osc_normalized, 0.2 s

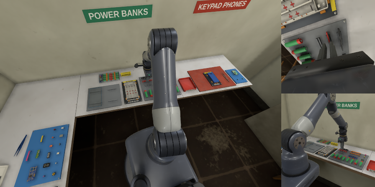R 573 -107 836, -1 -1 -100, 99 -11 -1, 12. Base. Camera 9 131 1525, 53 -17 -83, -31 -95 0

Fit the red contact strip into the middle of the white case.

[0.023, -0.032, -0.024, 0.000, 0.000, 0.000, 0.78, 0.000, 0.000, 0.000]
